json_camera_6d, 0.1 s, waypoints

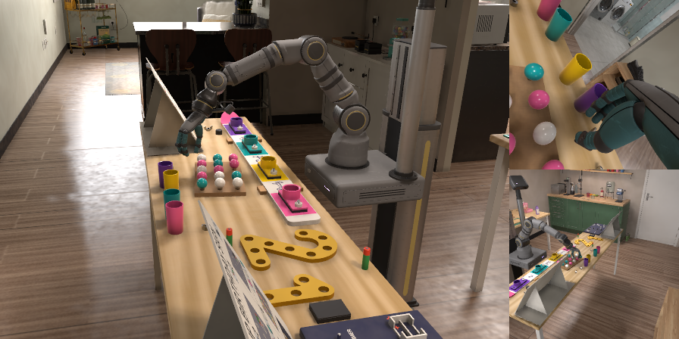R -188 -55 1498, -2 93 36, -73 23 -65, 23, tips 13 21 105, 17 58 106, 4 57 106. Base. Camera 589, 2 -93 -36
{"arm": {"position": [-0.188, -0.055, 1.498], "rotation": [0.687, 0.276, -0.672, -0.727, 0.232, -0.647], "gripper": 0.023, "thumb": [0.013, 0.021, 0.105], "index": [0.017, 0.058, 0.106], "middle": [0.004, 0.057, 0.106]}, "base": [0.000, 0.000, 0.000]}

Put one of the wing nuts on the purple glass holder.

{"arm": {"position": [-0.255, -0.065, 1.572], "rotation": [0.454, 0.336, -0.826, -0.891, 0.136, -0.434], "gripper": 0.023, "thumb": [0.013, 0.021, 0.105], "index": [0.018, 0.058, 0.106], "middle": [0.003, 0.058, 0.106]}, "base": [0.000, 0.001, 0.000]}
